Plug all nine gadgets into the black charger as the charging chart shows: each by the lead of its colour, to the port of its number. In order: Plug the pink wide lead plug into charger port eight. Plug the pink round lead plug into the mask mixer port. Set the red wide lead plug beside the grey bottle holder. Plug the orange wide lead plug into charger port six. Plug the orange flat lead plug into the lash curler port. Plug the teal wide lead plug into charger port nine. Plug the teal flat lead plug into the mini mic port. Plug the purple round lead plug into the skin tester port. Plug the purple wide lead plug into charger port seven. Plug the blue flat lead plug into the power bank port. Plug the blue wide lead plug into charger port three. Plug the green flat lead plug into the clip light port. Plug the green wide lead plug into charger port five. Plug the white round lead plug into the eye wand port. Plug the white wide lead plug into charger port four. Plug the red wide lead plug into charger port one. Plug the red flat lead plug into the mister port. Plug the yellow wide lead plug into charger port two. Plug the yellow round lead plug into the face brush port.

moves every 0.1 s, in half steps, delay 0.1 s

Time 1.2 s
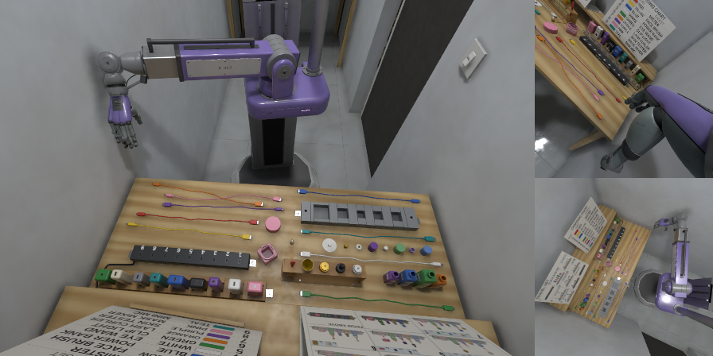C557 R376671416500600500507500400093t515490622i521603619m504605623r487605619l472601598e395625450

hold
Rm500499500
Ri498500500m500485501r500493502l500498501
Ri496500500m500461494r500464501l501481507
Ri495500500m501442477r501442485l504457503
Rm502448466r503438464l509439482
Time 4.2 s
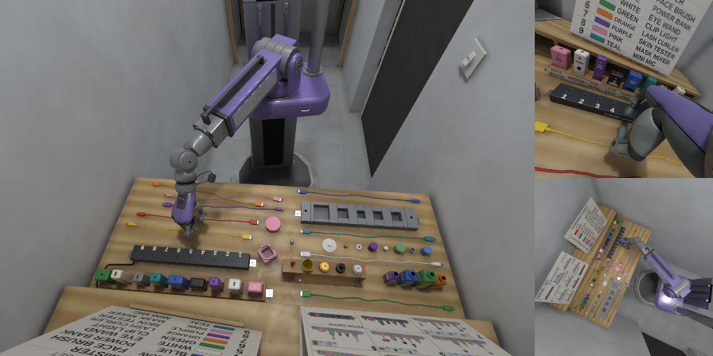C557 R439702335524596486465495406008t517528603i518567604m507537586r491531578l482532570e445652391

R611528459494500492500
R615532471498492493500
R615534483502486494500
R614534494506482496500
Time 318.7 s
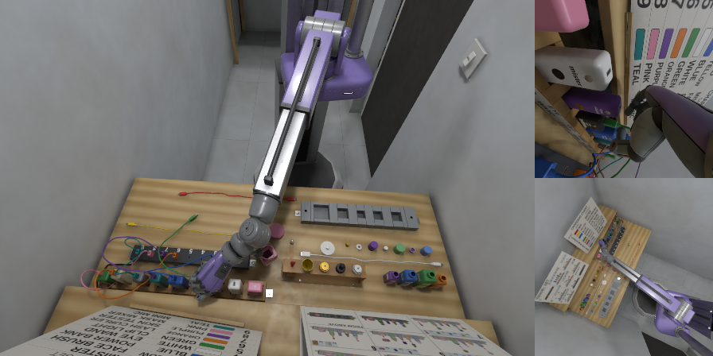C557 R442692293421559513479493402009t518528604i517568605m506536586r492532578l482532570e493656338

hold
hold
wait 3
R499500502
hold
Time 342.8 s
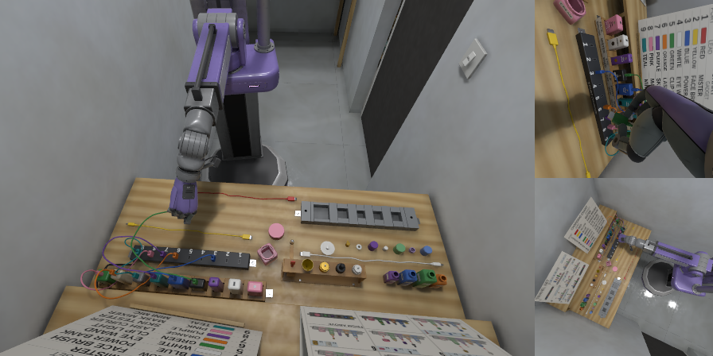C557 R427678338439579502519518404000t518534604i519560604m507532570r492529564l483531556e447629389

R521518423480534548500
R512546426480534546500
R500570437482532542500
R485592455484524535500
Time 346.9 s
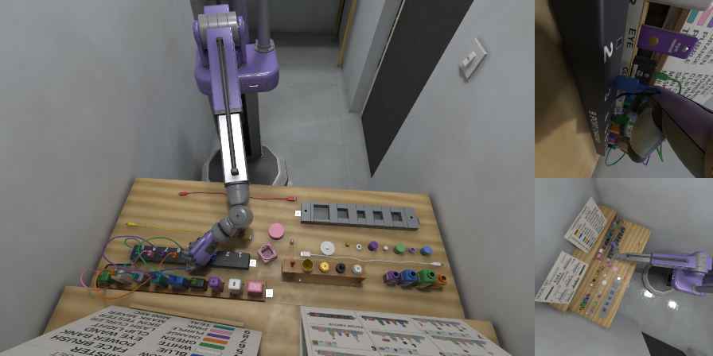C557 R425711316412546513483495402000t516535604i519560604m507532570r492529564l483531557e469677361

hold
R499508502
R499508502500496500500
hold
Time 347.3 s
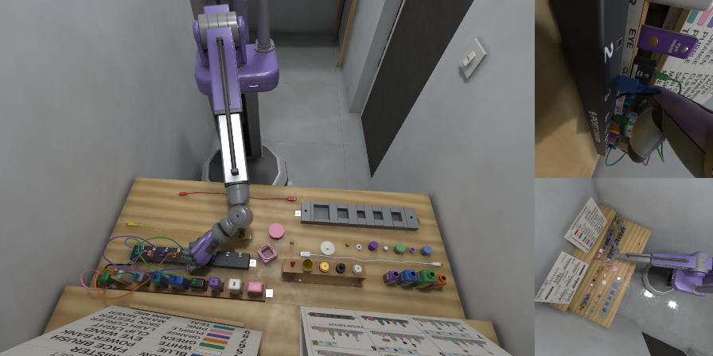C557 R425711316412546513483495402000t516535604i519560604m507532570r492529564l483531557e469677361

R499508502499498502500
R499508502499504502500
R499508502500512500500
R500508500502510501500
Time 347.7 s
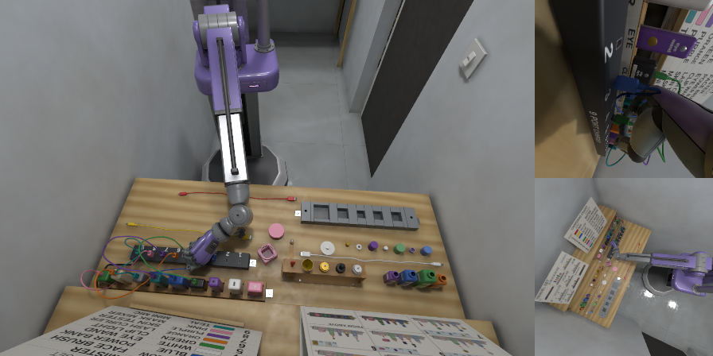C557 R425711317412546514482494402000t516535604i519560604m507532570r492529564l483531557e469677361

R500508500501502503500
R499506502501488503500
R499506502502480501500t505522483i505478485
R499506502502490501500
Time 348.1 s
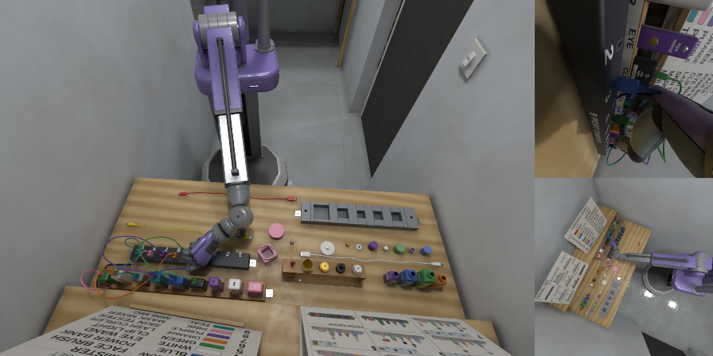C557 R425711316412546514482494402000t516535604i519560604m507532570r492529564l483531557e469677361

R499506502499504502500
R500506500499508502500
hold
hold
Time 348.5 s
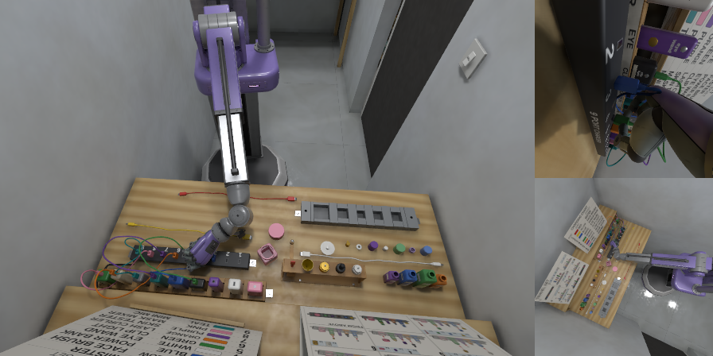C557 R425711317412546513482494402000t516535604i518561605m507532570r492529564l483531557e469677361

R497508501
R497510501
R497512501500500500500
R497514501
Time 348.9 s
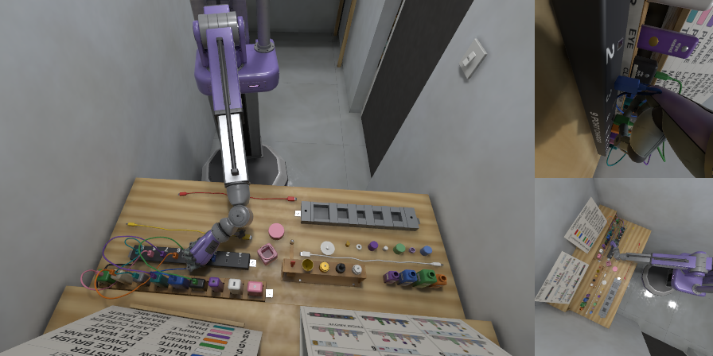C557 R425711317412546513482494402000t516535604i518561605m507532570r492529564l483531557e469677361

R497514501
R497514501502500501500t505521485i506477482
R497514501
hold
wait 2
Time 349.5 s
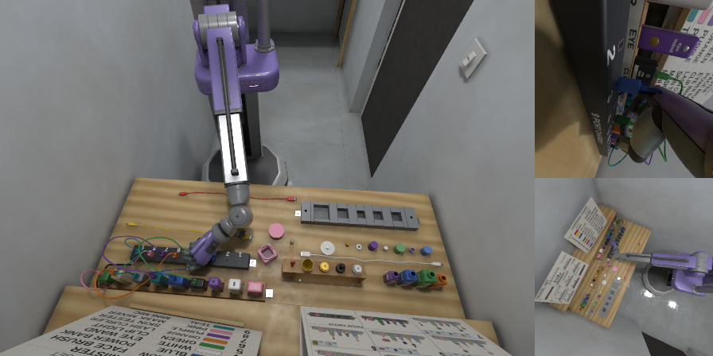C557 R425712317413547513482494402000t515535604i518561605m507532570r492529564l483531557e469677361

R497514501
hold
R497516503
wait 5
R497516501
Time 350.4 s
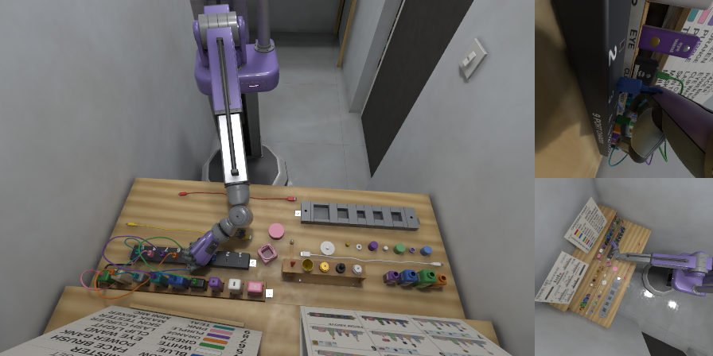C557 R425712317413548513482494402000t514536604i518561605m507532570r492529564l483531557e469678361

hold
hold
hold
R499510504
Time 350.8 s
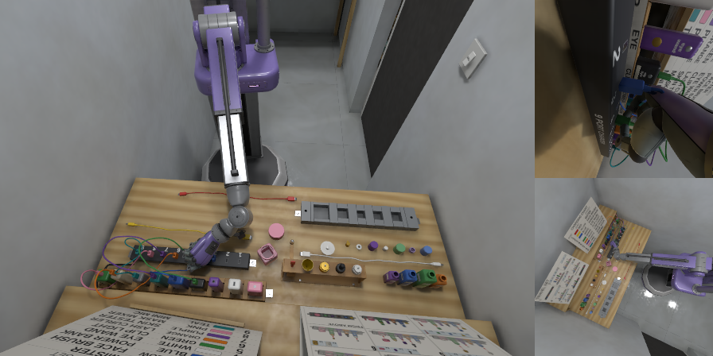C557 R425713317413548513482494402000t514535604i518561605m507532570r492529564l483531557e469678361

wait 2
R499504502
R497498501502500501500
R497496501
R499494502499500502500t504517489i504482487l501500500
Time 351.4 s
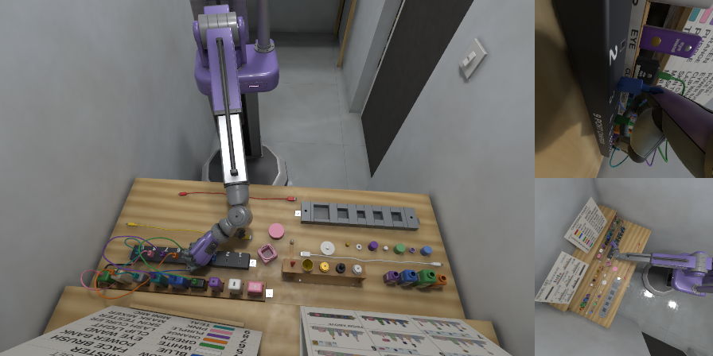C557 R425712316414549513482495402000t516535604i518560605m507532570r492529564l483531557e468677361

Rt500506497i501493497r500500499l501500500
R499496502t499500500i500501500r500500501l500500501
Rt499499499r500500501l500500501
Ri500501499r499500500
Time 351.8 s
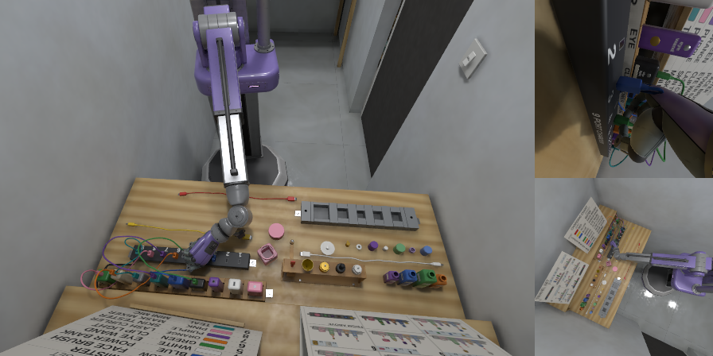C557 R425712317413548513482494402000t515534605i518562606m507532570r492529565l483531557e468677361

Rt500499499r500500499
Rt500497500i500502500
Rt500493501i499506501m500501505r500500503l500500503
Rt501491501i499508500m500502509r500499505l500500504
Rt501495500i499505500r499502510l500500509
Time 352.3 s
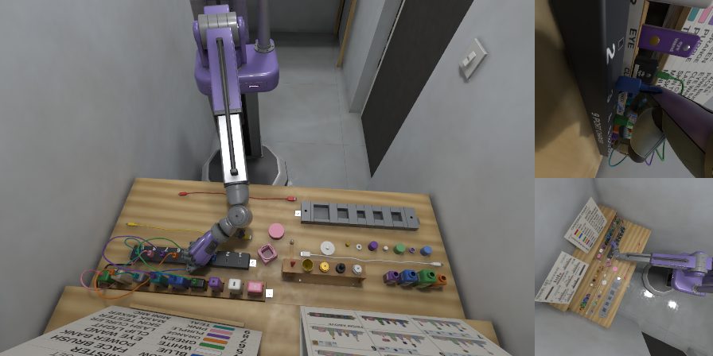C557 R425712317413548513482494402003t515530605i518565605m507532571r492529566l483531557e468677361

Rt502499499m499503509l500500505
Rt501501499i500499500m499502508l500501508
R499498502m500501506r500501503l500501506
R506490500m500501504l500501502
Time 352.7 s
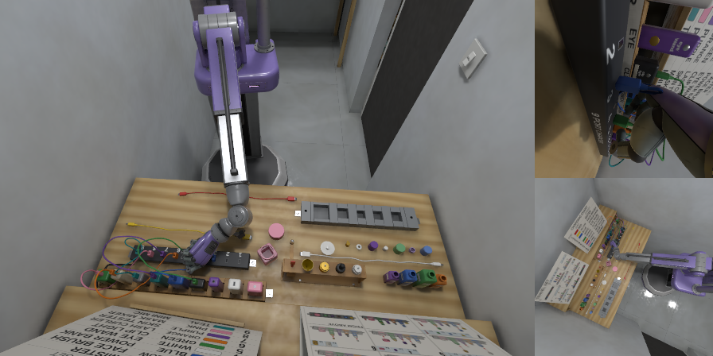C557 R425712317413548513482494402012t517526604i517570605m506535582r491531575l483531565e468677361

R515478499r500500501l500501502
R524464497m500501502l500501502
R528458497r500500501
R519470500
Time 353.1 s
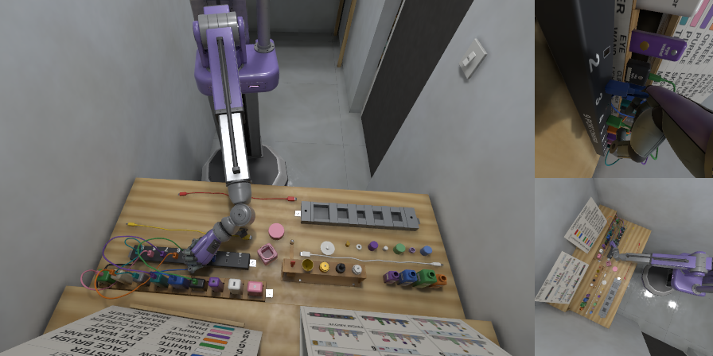C557 R428708316413548513482494402011t517526604i517570605m506536586r492531578l482532569e471673361

R504488501
Rl500500501
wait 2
R499498502
R506488502
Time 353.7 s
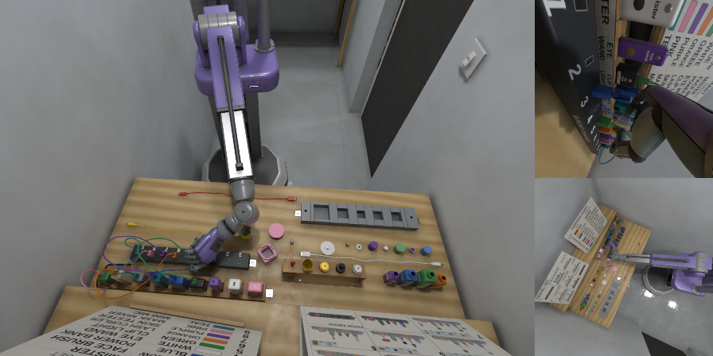C557 R430704316413548513482494402011t517526604i517569605m507536587r492531579l482532570e473670361

R518468504499500496500
R537444508497500484500
R557422513494500466500
R565416520493500451500
